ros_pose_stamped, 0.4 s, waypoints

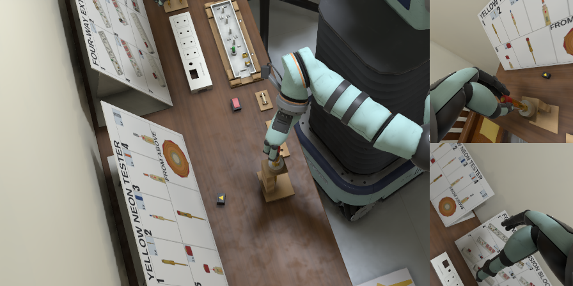R 518 -181 1167, 0 0 -100, 100 0 0, 81, tips 13 -10 103, 18 89 104, 3 90 105. L 525 173 998, 0 0 -100, -86 -52 0, 13, tips 13 -26 104, 20 -51 105, 6 -52 105. Base. Camera 922 689 2380, -19 -39 -90, -82 56 -7
right_pose: {position: {x: 0.5184, y: -0.1815, z: 1.1669}, orientation: {x: -0.707, y: -0.707, z: 0.000, w: 0.001}}
right_gripper: {position: 0.0806}
right_thumb: {thumb_x: 0.0126, thumb_y: -0.0103, thumb_z: 0.1033}
right_index: {index_x: 0.0178, index_y: 0.0890, index_z: 0.1043}
right_middle: {middle_x: 0.0034, middle_y: 0.0896, middle_z: 0.1053}
left_pose: {position: {x: 0.5248, y: 0.1725, z: 0.9980}, orientation: {x: 0.871, y: -0.491, z: -0.001, w: 0.000}}
left_gripper: {position: 0.0126}
left_thumb: {thumb_x: 0.0130, thumb_y: -0.0263, thumb_z: 0.1044}
left_index: {index_x: 0.0196, index_y: -0.0510, index_z: 0.1053}
left_middle: {middle_x: 0.0056, middle_y: -0.0521, middle_z: 0.1054}
base: {forward: 0.0000, left: 0.0000, turn_left: 0.000}

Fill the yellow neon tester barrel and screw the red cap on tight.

right_pose: {position: {x: 0.5181, y: -0.1801, z: 1.1672}, orientation: {x: -0.707, y: -0.707, z: 0.001, w: 0.001}}
left_pose: {position: {x: 0.5245, y: 0.1744, z: 0.9977}, orientation: {x: 0.594, y: -0.804, z: -0.001, w: 0.003}}
left_gripper: {position: 0.0000}
left_thumb: {thumb_x: 0.0141, thumb_y: -0.0463, thumb_z: 0.0967}
left_index: {index_x: 0.0184, index_y: -0.0403, index_z: 0.1010}
left_middle: {middle_x: 0.0045, middle_y: -0.0408, middle_z: 0.1001}
base: {forward: 0.0000, left: -0.0002, turn_left: 0.000}
